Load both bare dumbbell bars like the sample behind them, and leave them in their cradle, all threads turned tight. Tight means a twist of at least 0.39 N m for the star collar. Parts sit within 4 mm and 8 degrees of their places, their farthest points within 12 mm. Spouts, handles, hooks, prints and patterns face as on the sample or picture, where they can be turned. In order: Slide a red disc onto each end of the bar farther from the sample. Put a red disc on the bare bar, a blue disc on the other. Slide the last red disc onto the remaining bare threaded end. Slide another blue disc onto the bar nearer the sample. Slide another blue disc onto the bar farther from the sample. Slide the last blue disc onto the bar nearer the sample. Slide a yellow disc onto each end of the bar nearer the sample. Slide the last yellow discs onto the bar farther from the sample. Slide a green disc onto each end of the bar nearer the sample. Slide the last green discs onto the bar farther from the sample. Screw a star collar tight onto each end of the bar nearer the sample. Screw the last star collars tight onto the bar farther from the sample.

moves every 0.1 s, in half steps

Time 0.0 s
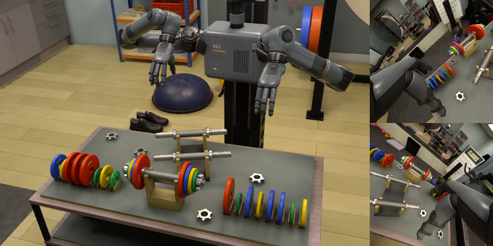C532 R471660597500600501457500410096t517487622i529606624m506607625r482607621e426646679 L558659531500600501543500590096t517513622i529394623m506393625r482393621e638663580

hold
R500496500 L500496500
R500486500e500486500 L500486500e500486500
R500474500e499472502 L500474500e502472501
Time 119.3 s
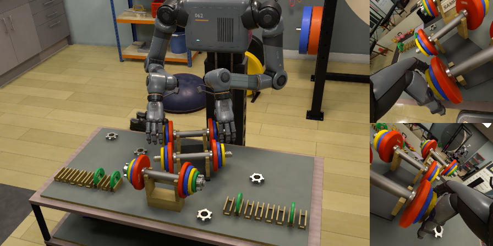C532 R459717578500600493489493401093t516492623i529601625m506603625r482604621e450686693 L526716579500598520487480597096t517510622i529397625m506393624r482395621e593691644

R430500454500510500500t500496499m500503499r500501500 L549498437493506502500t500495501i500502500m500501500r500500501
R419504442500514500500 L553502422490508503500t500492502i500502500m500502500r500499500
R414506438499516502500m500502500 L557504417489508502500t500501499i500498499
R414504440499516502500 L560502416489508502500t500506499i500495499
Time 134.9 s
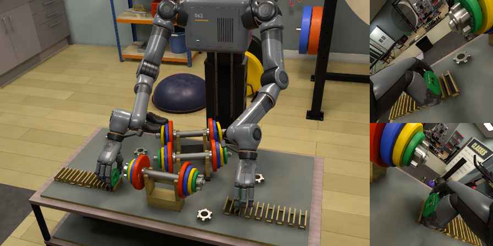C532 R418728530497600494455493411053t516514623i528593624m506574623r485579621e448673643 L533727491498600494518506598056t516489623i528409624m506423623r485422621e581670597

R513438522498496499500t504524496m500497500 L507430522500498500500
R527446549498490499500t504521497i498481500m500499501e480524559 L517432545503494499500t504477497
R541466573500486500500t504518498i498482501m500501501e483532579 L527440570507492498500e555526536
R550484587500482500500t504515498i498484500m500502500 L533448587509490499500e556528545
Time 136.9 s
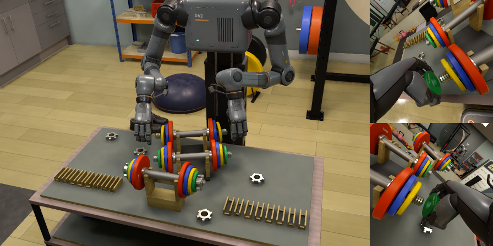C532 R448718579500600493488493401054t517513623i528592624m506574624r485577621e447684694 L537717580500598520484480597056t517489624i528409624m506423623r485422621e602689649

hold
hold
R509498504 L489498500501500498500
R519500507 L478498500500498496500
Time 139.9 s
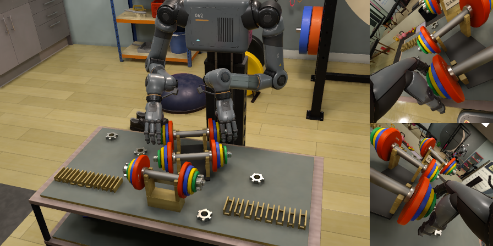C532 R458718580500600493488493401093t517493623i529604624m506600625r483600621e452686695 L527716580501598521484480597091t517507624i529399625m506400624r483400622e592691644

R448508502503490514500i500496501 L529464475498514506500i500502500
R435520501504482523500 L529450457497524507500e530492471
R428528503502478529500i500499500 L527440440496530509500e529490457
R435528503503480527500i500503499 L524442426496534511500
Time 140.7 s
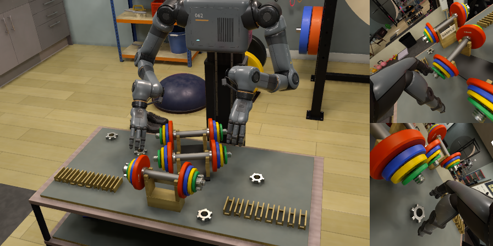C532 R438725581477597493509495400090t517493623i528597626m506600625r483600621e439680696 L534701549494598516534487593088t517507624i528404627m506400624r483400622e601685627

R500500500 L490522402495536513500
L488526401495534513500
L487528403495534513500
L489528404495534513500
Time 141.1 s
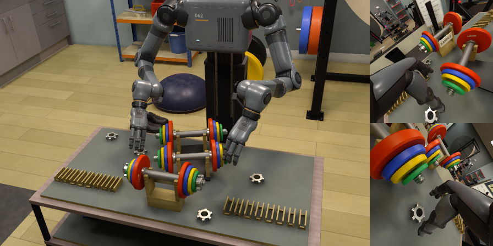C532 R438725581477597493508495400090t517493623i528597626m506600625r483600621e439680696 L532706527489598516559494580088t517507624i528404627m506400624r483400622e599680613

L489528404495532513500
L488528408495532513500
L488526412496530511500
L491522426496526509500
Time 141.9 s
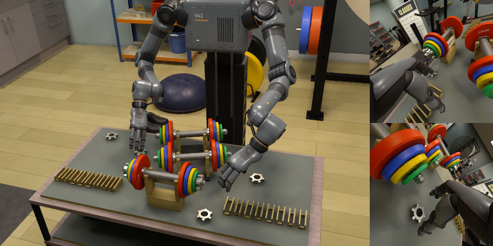C532 R438725581477597493508495400090t517493623i528597626m506600625r483600621e439680696 L528713502482597516580505559088t517507624i528404627m506400624r483400622e586663590

L500500500500500500500
hold
hold
Li501495498
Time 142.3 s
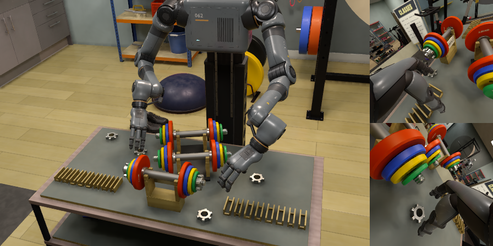C532 R438725581477597493508495400090t517493623i528597626m506600625r483600621e439680696 L528713502482597516580505559088t517507624i528404627m506400624r483400622e586663590

L501500503t499501500i501494498m500499500r501506500
Lt499503499i501492497m500497500r502528495
Lt500505498i501491497m500495500r504555471
Li501491497m500494500r503549453
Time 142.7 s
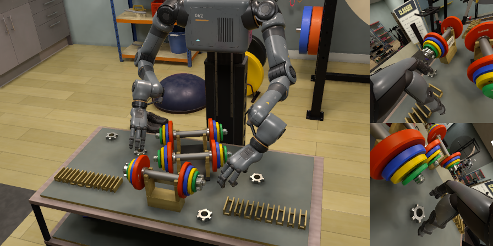C532 R438725581477597493508495400090t517493623i528597626m506600625r483600621e439680696 L528713502482597516580505559096t517510622i528400625m506396625r486446604e586663590

Lt500504499r501526454
L500500500
hold
Lr500500497
hold
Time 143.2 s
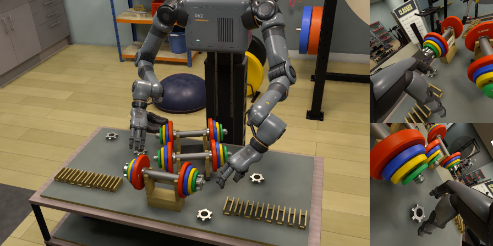C532 R438725581477597493508495400090t517493623i528597626m506600625r483600621e439680696 L528713502482597516580505559096t517513622i529397624m506393625r487460567e586663590

Rt500499500i500505499m500501500r501494501
Rt500497499i501507498m500503500r503468495
Rt500496499i501507498m500505500r504446474
Rt500496499i500505499m500506500r503453455
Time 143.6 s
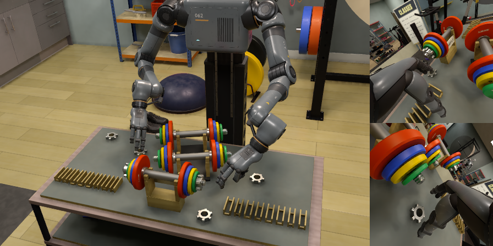C532 R438725581477597493508495400096t517489623i529604624m506604625r486554605e439680696 L528713502482597516580505559096t517513622i529397624m506393625r487460567e586663590

Rt500497499r501475454
hold
Ri500501500
Rr500500497
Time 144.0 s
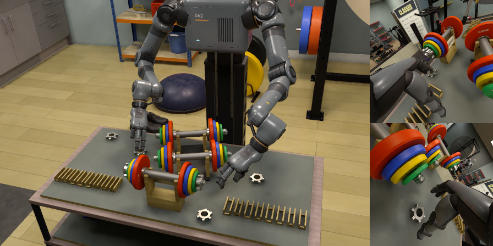C532 R438725581477597493508495400096t516487622i529607623m506607625r487540568e439680696 L528713502482597516580505559096t517513622i529397624m506393625r487460567e586663590

hold
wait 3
R500498500
Re492502499 L500498500e501504498
R500498500e490510498 Le503514499
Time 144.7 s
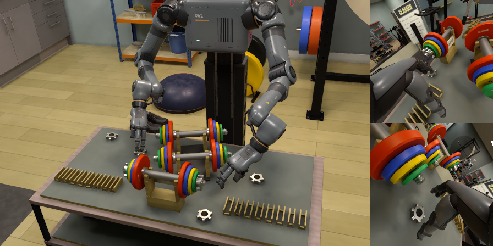C532 R438724581477597493508495400096t516487622i529606623m506607625r487540567e438680696 L528713502482597516580505559096t517513622i529397624m506393625r487460567e586663590

Re493520497 Le505522498
Re493526497 Le507526498
Re491528496 Le508530497
Re489532496 Le506532496
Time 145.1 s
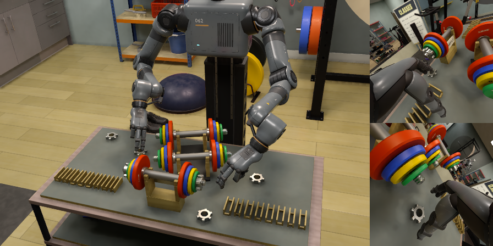C532 R438724580477597493508495400096t516487622i529606623m506607625r487540567e437685696 L528713502482597516580505559096t517513622i529397624m506393625r487460567e588669590

Re489532496 Le506532496
R501500503e491530495 Le506528496
Re493524495 L500500500e504524495
R500500500e493518495 L500500500e501518496
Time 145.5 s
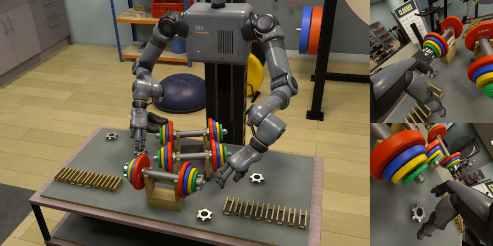C532 R438724581477597493508495400096t516487622i529606623m506607625r487540567e435692695 L528713502482597516580505559096t517513622i529397624m506393625r487460567e589675589

Re495512496 Le501512498
hold
hold
hold
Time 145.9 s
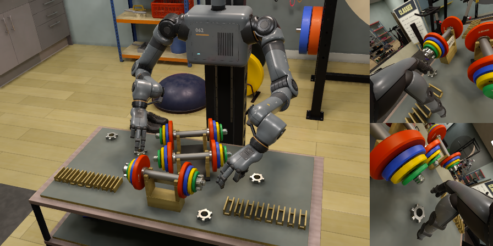C532 R438724581477597493508495400096t516487622i529606623m506607625r487540567e434693694 L528713502482597516580505559096t517513622i529397624m506393625r487460567e589677589

hold
hold
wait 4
R503500499502498501500 L504500501 B500500499
L504500500 B500500497
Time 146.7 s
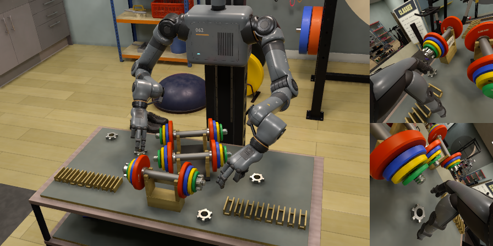C532 R438724580476597494509496400096t516487622i529606623m506607625r487540567e434693694 L528713502482597516581505559096t517513622i529397624m506393625r487460567e589677589

R501500498 L504500500 B500500495
R503500497 L504500500 B500500493
R506500496 L508500501500498500500 B500500492
R507500494498498499500 L513500499 B500500491
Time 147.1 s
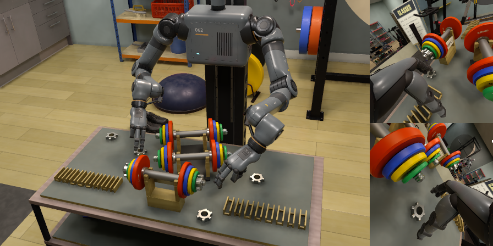C532 R437725582476597494507496400096t516487622i529606623m506607625r487540567e434693695 L526713502482597517581505558096t517513622i529397624m506393625r487460567e588677588

R510500491500496500500 L520500499500496500500 B500500490
R513500488500496500500 L523500500 B500500488
R514500486500496500500 L526500499500496500500 B500500487
R514500486500496500500 L526500499500496500500 B500500485
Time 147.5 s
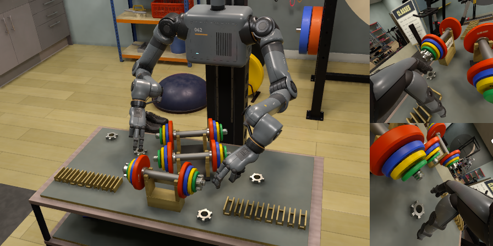C532 R436725582476597494507496400096t516487622i529606623m506607625r487540567e435694696 L525713502482597517582505557096t517513622i529397624m506393625r487460567e588678588

R516500485500496500500 L530500499500496500500 B500500484
R520498482500494500500 L535500498500494500500 B500500483
R522500481500494500500 L539500500500494500500 B500500482
R523500479500494500500 L541500498500494500500 B500500481
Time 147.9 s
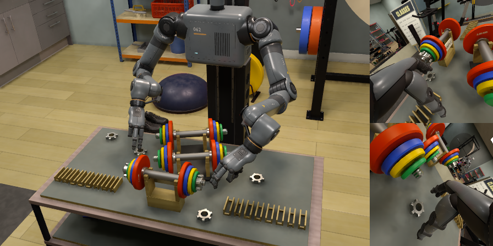C532 R435725584476597495505496400096t516487622i529606623m506607625r487540567e435695697 L523713503482597517582505556096t517513622i529397624m506393625r487460567e588680587

R524500477500492500500 L544500497500492500500 B500500480
R526498476498492499500 L546500498500492500500 B500500479
R529500475498492499500 L549500499500492500500 B500500478
R530500473500492500500 L552500498501492498500 B500500478
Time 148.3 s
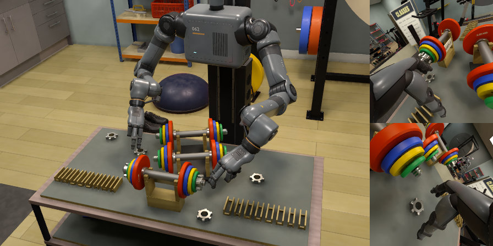C532 R434725584476597494505496400096t516487622i529606623m506607625r487540567e437695698 L522713503482597516582505556096t517513622i529397624m506393625r487460567e588681586

R530500473500492500500 L552498498500492500500 B500500478
R530500471500492500500 L555500497502492501500 B500500477
R530500471500492500500 L556500498500492500500 B500500476
R530498471500490500500 L555500497500492500500 B500500475
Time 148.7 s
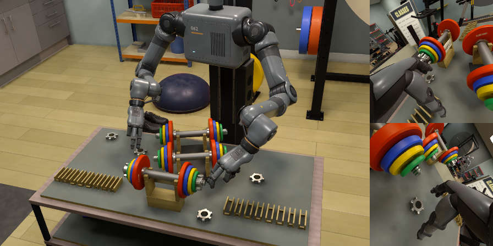C532 R434725585476597495504496400096t516487622i529606623m506607625r487540567e438696698 L521713503483597517583505556096t517513622i529397624m506393625r487460567e588682585

R531498469500490500500 L557500496500492500500 B500500476
R534500468500490500500 L559500497500490500500 B500500476
R534500468498490499500 L561500497500490500500 B500500476
R534498468498490499500 L561500497500490500500 B500500476
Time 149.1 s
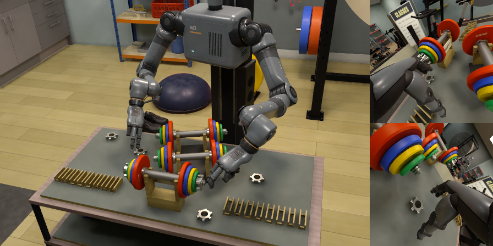C532 R433725585476597495504496400096t516487622i529606623m506607625r487540567e439696698 L520713503482597517583506555096t517513622i529397624m506393625r487460567e588683585

R533500470500492500500 L559500497500492500500 B500500476
R533500470500492500500 L559500497501492498500 B500500476
R533500470500490500500 L557500496501490498500 B500500476
R532498467500490500500 L556500498502490501500 B500500477
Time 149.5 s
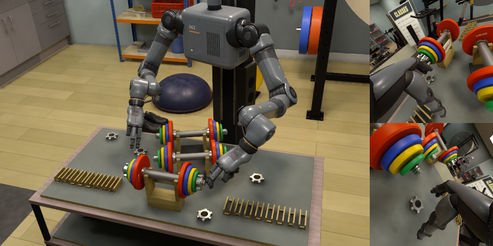C532 R433725585476597495504496400096t516487622i529606623m506607625r487540567e441696698 L520713503483597517583505555096t517513622i529397624m506393625r487460567e588684584

R533500470500490500500 L558500498500492500500 B500500479
R533500470498492499500 L559500497500492500500 B500500479
R530500471498492499500 L555500497500492500500 B500500480
R528500472500492500500 L550500498500492500500 B500500480
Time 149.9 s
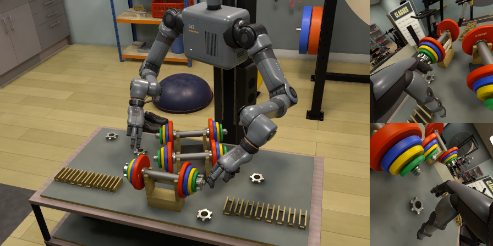C532 R434725585476597495504496400096t516487622i529606623m506607625r487540567e443696698 L521713503483597517583505555096t517513622i529397624m506393625r487460567e588684585

R527500474500492500500 L548500497500492500500 B500500481
R526500476500492500500 L548500497500492500500 B500500482
R526498476500492500500 L546498498500492500500 B500500484
R524498477500492500500 L546498498501492498500 B500500486
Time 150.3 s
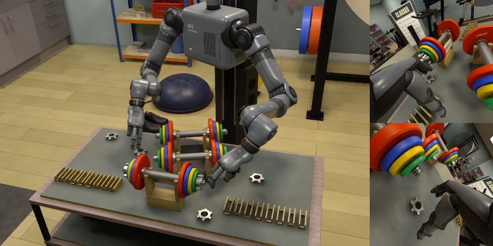C532 R434725584476597495505496400096t516487622i529606623m506607625r487540567e444695698 L521713503482597517583505556096t517513622i529397624m506393625r487460567e588684585

R523500479500494500500 L542500497501494498500 B500500487
R520500480500494500500 L537500499500496500500 B500500487
R518500481500494500500 L532502499500496500500 B500500488
R517500483498496499500 L529500498500494500500 B500500490
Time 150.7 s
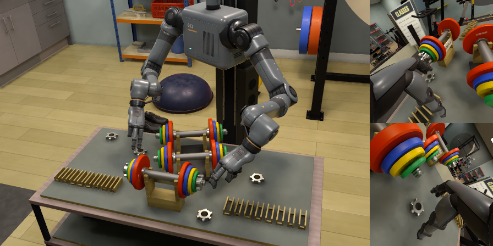C532 R435725583476597495506496400096t516487622i529606623m506607625r487540567e445695697 L523713503483597517582505556096t517513622i529397624m506393625r487460567e588684586

R516500487498496499500 L529500498 B500500492
R515498489500496500500 L526500499500496500500 B500500494
R513498488500496500500 L522500500 B500500495
R510500491 L517500500500498500500 B500500497
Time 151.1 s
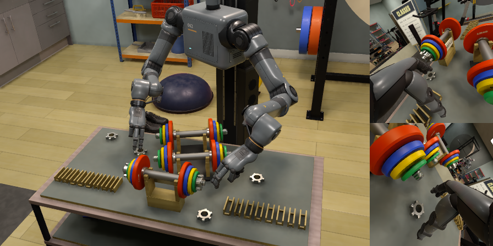C532 R436725582477597494507495400096t516487622i529606623m506607625r487540567e446695696 L525713502482597516582505557096t517513622i529397624m506393625r487460567e589684586

R507500494500498500500 L513500500502498501500
R504500495 L511500500
R503500497 L509500499500498500500
R503500497500498500500 L506500500
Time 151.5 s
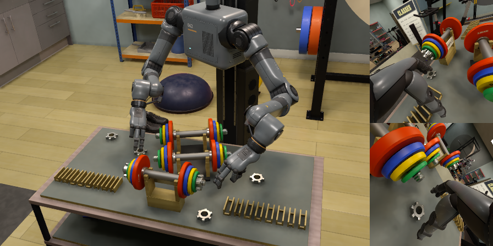C532 R437725582477597494507496400096t516487622i529606623m506607625r487540567e447694696 L527713502482597517581505558096t517513622i529397624m506393625r487460567e589684587

hold
hold
hold
hold
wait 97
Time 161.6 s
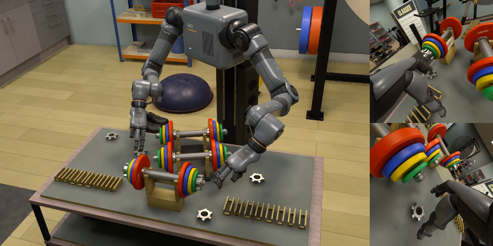C532 R437725581477597494508496400096t516487622i529606623m506607625r487540567e446694695 L527713502482597516581505558096t517513622i529397624m506393625r487460567e590684587

R501514498t500507502i500498501m500498500 L496500488t500498501i500501500m500502500
R501526496t500513502i499493502m500493500 L489502472t500493502i499506500m500507500
R501532496t500517501i499489501m500488499 L472508449t500489502i499510500m500512500
R500530496i499488500m500489499 L456516434t500490501i499509499m500512500
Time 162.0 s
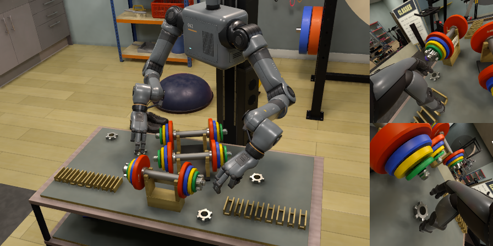C532 R437730581476597494508496400078t517502624i528596625m506597624r487540567e447695695 L523715494482597517581505558083t517504624i528406625m506402625r487460567e585682582

R498520499t500508500i499490500m500488500 L438530438t500488500i499509499m500512500
Rt500504500i500496500m500494501 L427544451498498499500t500490500i500504500m500506500
Ri500495500m500495500 L426552464t500496500i500504500m500505500
R501498498m500496500 L435552475498498499500i500501500m500501500
